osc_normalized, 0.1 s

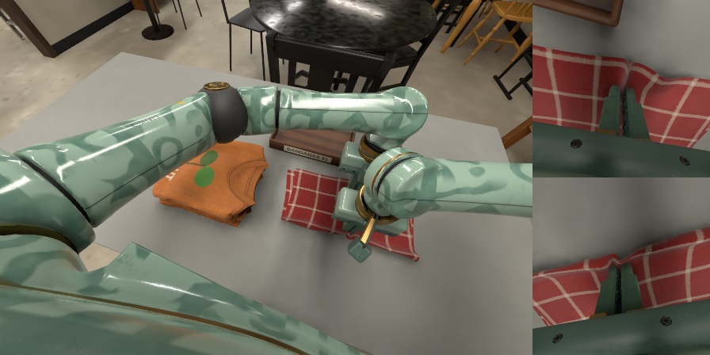R 385 -82 18, 7 1 -100, -7 100 0, 4. L 479 -72 19, -12 -2 -99, 7 -100 1, 5. Base. Camera 175 27 457, 49 21 -84, 39 -92 0

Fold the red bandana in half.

[-0.002, -0.001, 0.022, 0.000, 0.000, 0.000, 0.99, 0.002, 0.001, 0.022, 0.000, 0.000, 0.000, 0.87, 0.000, 0.000, 0.000]
